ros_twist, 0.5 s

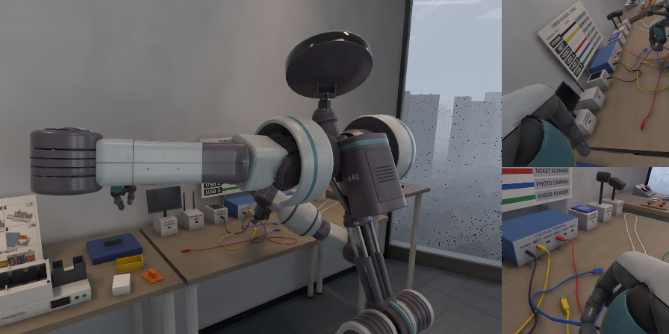R 605 -104 885, 43 15 -89, 36 -93 2, 0, tips 25 47 133, 29 65 136, 9 55 82. L 599 486 1085, 15 -10 -98, -60 78 -17, 9, tips 21 -37 153, 23 -79 155, 9 -54 93. Base. Camera -573 737 1425, 81 -55 -18, -56 -83 0

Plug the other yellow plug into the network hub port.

right_twist: {linear: {x: 0.022, y: 0.196, z: -0.053}, angular: {x: 0.00, y: 0.00, z: 0.09}}
right_gripper: {position: 0.000}
right_thumb: {thumb_x: 0.000, thumb_y: 0.000, thumb_z: 0.000}
right_index: {index_x: 0.000, index_y: 0.000, index_z: 0.000}
right_middle: {middle_x: 0.000, middle_y: 0.000, middle_z: 0.002}
left_twist: {linear: {x: 0.000, y: 0.000, z: 0.000}, angular: {x: 0.00, y: 0.00, z: 0.00}}
left_gripper: {position: 0.009}
left_thumb: {thumb_x: 0.000, thumb_y: 0.000, thumb_z: 0.000}
left_index: {index_x: 0.000, index_y: 0.000, index_z: 0.000}
left_middle: {middle_x: 0.000, middle_y: 0.000, middle_z: 0.000}
cmd_vel: {linear: {x: 0.000, y: 0.000}, angular: {z: 0.000}}
